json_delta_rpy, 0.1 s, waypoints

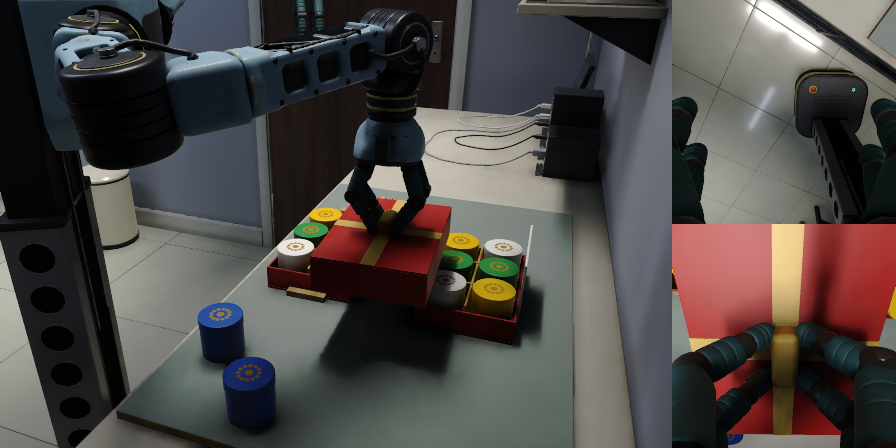R 430 -391 163, 0 -2 -100, 90 -43 1, 11, tips 18 -13 131, 19 15 131, -19 14 131, -19 -14 130. L 413 298 306, 0 0 -100, 0 -100 0, 112, tips 19 66 131, 19 -66 131, -19 -66 131, -19 66 131. Base. Camera 256 -1043 475, 15 89 -43, 99 -16 0

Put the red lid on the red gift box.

{"right": {"position": {"x": -13.1, "y": 40.6, "z": -4.5}, "rotation": {"roll": 1.0, "pitch": -0.1, "yaw": -0.5}, "grip": 0.01, "thumb": {"thumb_x": 0.0, "thumb_y": 22.2, "thumb_z": -11.5}, "index": {"index_x": 0.0, "index_y": -32.9, "index_z": -18.9}, "middle": {"middle_x": 0.0, "middle_y": -32.9, "middle_z": -19.8}, "ring": {"ring_x": 0.0, "ring_y": 31.2, "ring_z": -18.7}}, "left": {"position": {"x": 0.2, "y": -0.5, "z": 0.1}, "rotation": {"roll": 0.0, "pitch": -0.1, "yaw": 0.0}}, "base": {"forward": 0.1, "left": 0.2, "turn_left": 0.0}}
